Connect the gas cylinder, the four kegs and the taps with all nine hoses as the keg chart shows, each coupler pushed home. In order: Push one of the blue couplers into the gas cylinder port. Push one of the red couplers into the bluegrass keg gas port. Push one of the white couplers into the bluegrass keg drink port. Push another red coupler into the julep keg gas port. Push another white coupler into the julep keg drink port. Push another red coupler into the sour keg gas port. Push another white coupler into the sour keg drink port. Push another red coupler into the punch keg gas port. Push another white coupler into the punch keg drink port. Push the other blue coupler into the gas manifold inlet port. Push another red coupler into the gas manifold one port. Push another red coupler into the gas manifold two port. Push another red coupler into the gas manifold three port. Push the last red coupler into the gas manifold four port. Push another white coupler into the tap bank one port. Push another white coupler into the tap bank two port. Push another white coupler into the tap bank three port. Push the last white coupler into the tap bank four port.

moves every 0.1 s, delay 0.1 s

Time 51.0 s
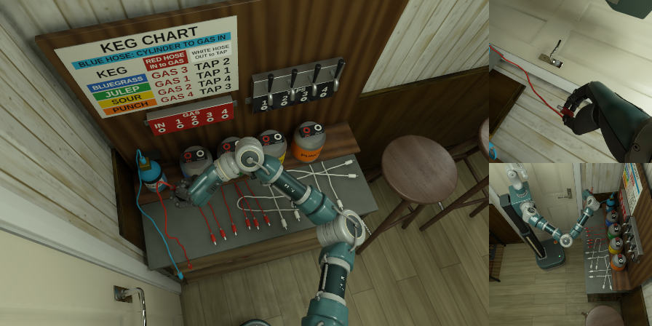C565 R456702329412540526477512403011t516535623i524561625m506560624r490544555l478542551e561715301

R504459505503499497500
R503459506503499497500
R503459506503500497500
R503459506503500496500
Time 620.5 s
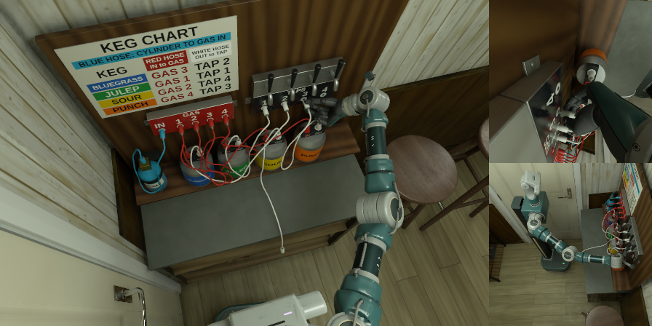C565 R555734413407516533518598501010t515532624i523556625m506557625r490543556l478542551e587713313

R496499503
R496499502
hold
R497499500
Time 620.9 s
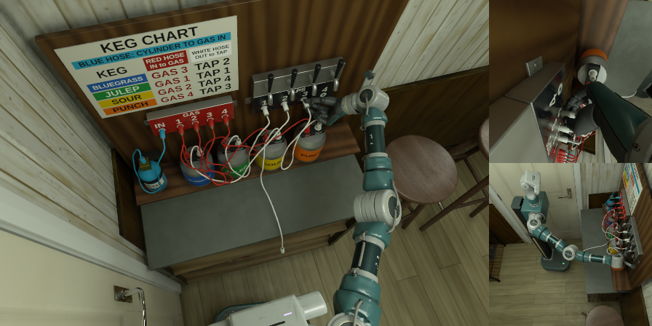C565 R555734414407516533518598501010t514532624i523555625m506557625r490543556l478542551e586712314

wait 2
Rt505519494m500491496
Rt504515495i499494498m500493497
Rt502506499i500498499m500497499
Rt500499500i500501500m499500500
Rt500499500i500501500m499501500
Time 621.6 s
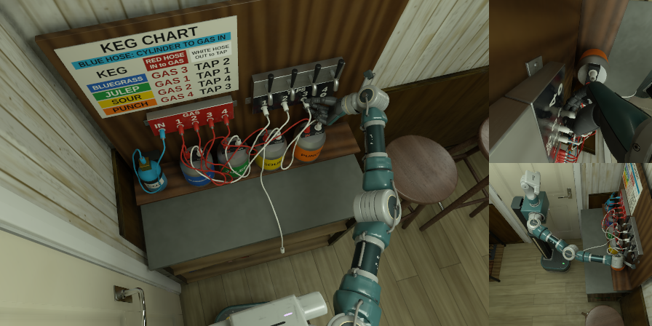C565 R555734414407516533518598501011t514531624i524556625m506558626r490543556l478542551e586712314

Rt501498500i500502500m500502500
Rt501498500i500502500m500502500
Rt501496500i500505500m500504500
Rt500498500i500505500
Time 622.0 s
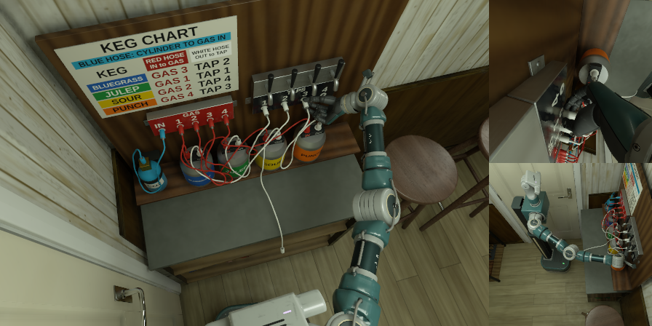C565 R554734414407516533518598501019t515527624i523560625m506561626r490543556l478542551e585712315

Rt500500499
Rt500502500i500504500m500503500r500498503l501499504
Rr500499503l500499503
Rr500498506l501498506
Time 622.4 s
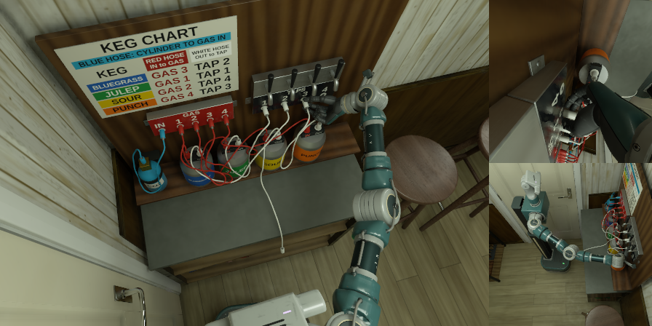C565 R554734414407516533517598501021t515528624i523564625m506564626r490542558l478541553e586712314

R499499496r500499503l500499503
R499498493497503498500r500497504
R500498489493506497500r500498503l500500502
R500497486490509496500r500499503
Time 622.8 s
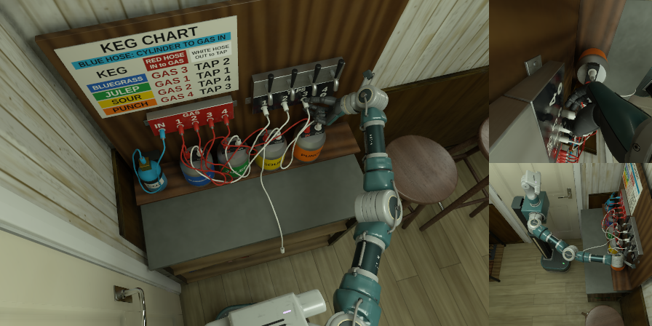C565 R554734413409520536520598496021t515529624i523565625m506565626r490539563l478540557e588713313

R500497485489510496500
R500496485488509496500r500501502l501500502
R500497486489509496500
R499497490492506497500
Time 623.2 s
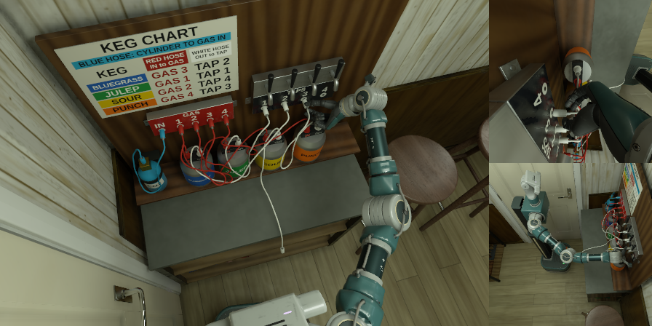C565 R555733408416531544523595477021t515529624i523565625m506565626r490540566l479539559e593713311

hold
hold
hold
Rt500502500i500499500m501497499
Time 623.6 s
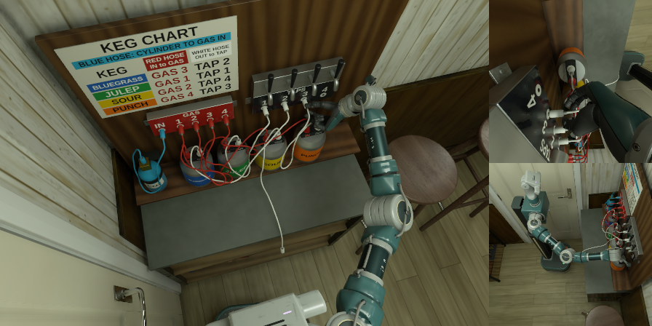C565 R555733407417533545523594474021t515529624i523565625m506565626r490540566l479539559e593713311

R499499497t500505500i500496500m501494499
R499500497
Rt500505500i500496500m500495500
Rt500504500i500496500m500496500
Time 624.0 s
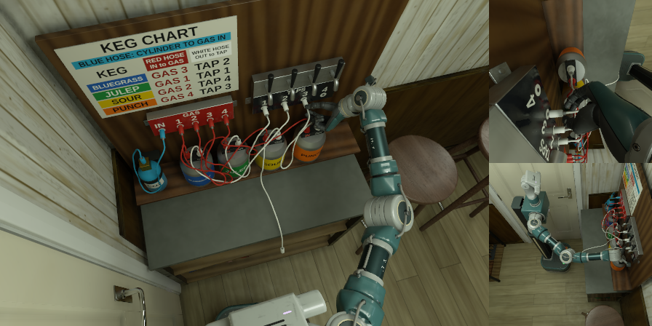C565 R555734407417533545523594474012t515533624i523561625m507559625r490540566l479539559e593713310

Rt500504500i500496500m500495500
Rt500504500i500496500m500495500
Rt501500500i500495500m500495500
R499500500i500495500m499494500
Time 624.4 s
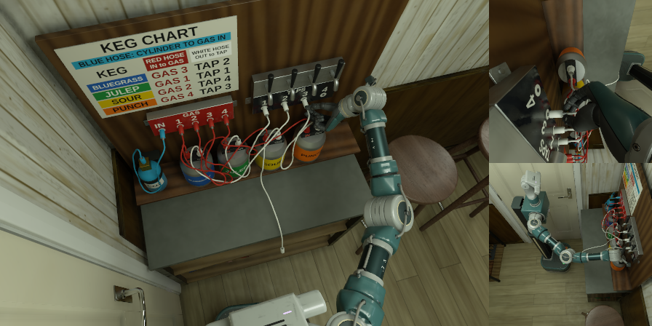C565 R555734407417533545523594474005t515535625i524555625m507555626r490540566l479539559e593713310

R499500502t500500499i500495500m499493499
R498499505i500495500m500493499
R497499506i500495500m500493499
R496499507t502505499i500498499m500497498
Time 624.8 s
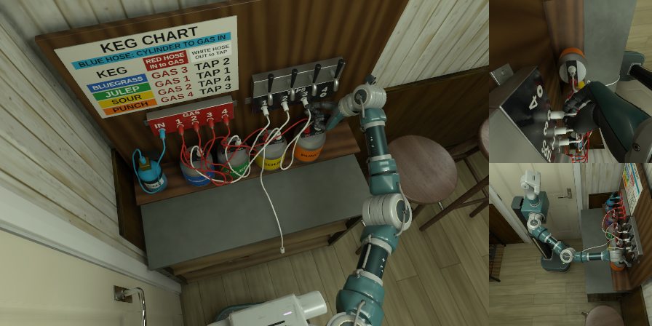C565 R556734408417533545524594474003t513534624i524552626m507551626r490540566l479539559e591712312

R495498508t503510498i499496498m499495497r500500498l500500499
R493498510t504511498r500500497l500500498
R492497510t504510498l500500497
R491497511t505510498i499496498r500501498
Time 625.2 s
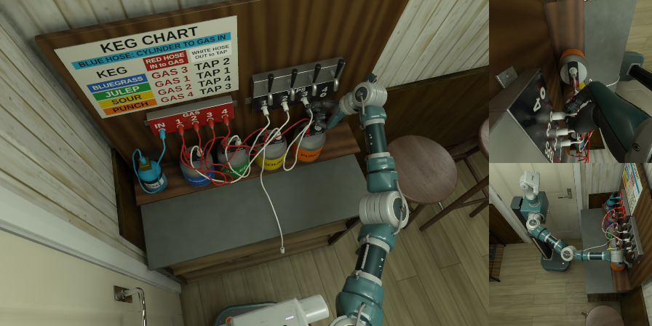C565 R556734409417534545524593473001t510535624i524551626m506551626r490540563l479540558e588710314

Rt506511497i499495498m500494497r500501498l500500498
R492498507
R494499501t509512497i498494497m499490495r500501498l500501498
R496499496
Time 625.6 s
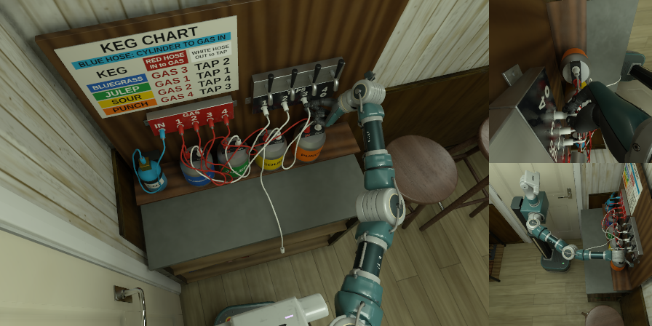C565 R555734411417534545524593473000t507537623i524550626m507553627r490541561l478540555e587709314

R497499493t509515496i498493497m498489494r500501497l501501498
R497498493
Rt509518495i497492497m499488494r500500498l500500498
Rt509519494m499487494r500500498
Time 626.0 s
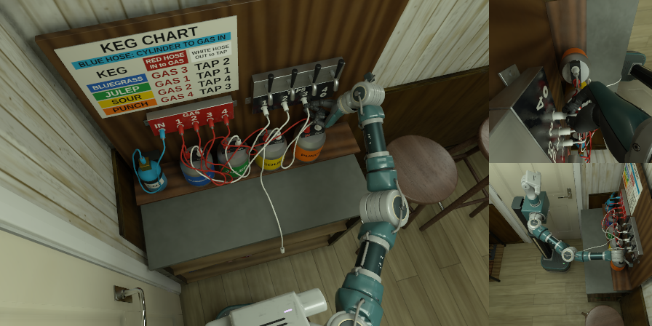C565 R555734410417534545524594474000t508536624i525549625m507553627r490542559l479541553e590711313

Rt509521493i497491496l500501499
Rm497487493l500501499
R497498496t508514496i499499500m498493495r500500501l500500501
Rt507501499i500508501m500508499r500499504
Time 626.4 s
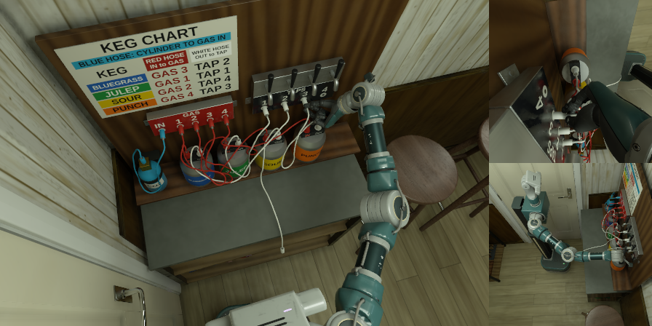C565 R555734410417533545524594474000t509536624i525550625m504551627r490542558l478541552e590711312

R498499497t506492500i500516500m502515499r500497505l500499504
R500499497t506489501i498515499m501516500r500499507
R505497495t504488501i498512497m500510499
R512494490t502494500i499507499m500504499l500500502
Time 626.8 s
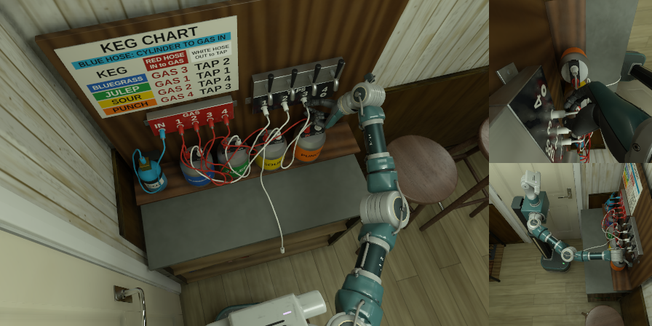C565 R556733409417533545524594474025t515527625i524566625m506568626r490540565l478540556e590711312

R521489482t500499500i500502500m500500499
R527486475l500500502
R531484471
R531483471l501499502
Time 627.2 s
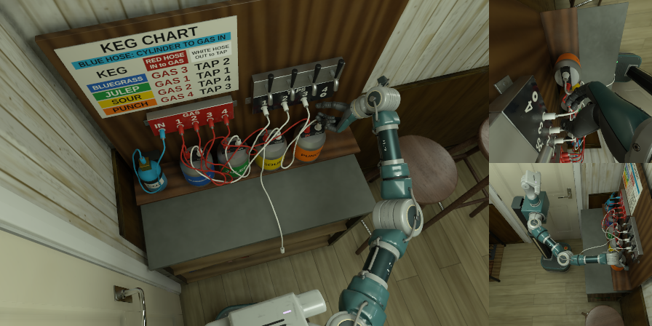C565 R566728400417533545523594474027t515526624i524568625m506568625r490541566l478540558e602712305

R526485475
R520489480
R510494489
hold
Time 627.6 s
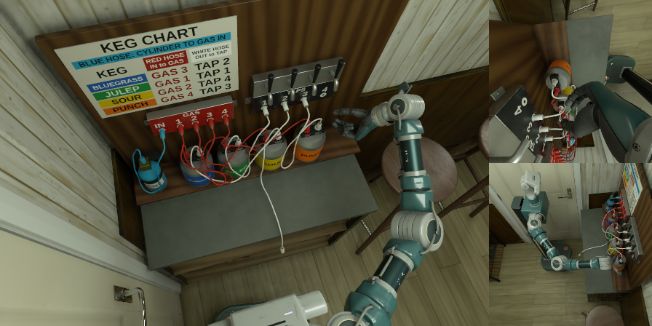C565 R575724392417533545523594474027t515526625i524568625m506568625r490541566l479539559e609711299

hold
hold
R499499498
B504495499
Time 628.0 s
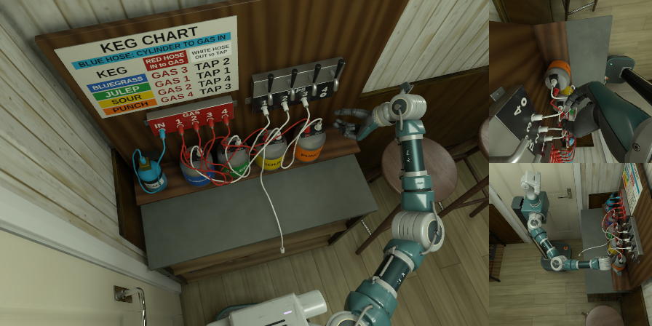C565 R575724393417533545523594474027t515526625i524568625m506568625r490541566l479539559e609711299

B510488497
B513485496
B510489497
hold
